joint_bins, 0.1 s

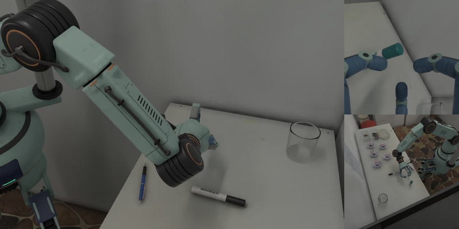R joints -38 51 80 63 78 -78, 245 525 112, -72 60 -34, 43 77 47, 39, tips 0 -30 134, 23 13 131, -23 13 131. Torso joints 182. Camera 855 135 671, -72 37 -59, 46 89 0

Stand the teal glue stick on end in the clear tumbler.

128 128 128 128 128 128 74 128 126 128 133 131 130 123 131 130 128
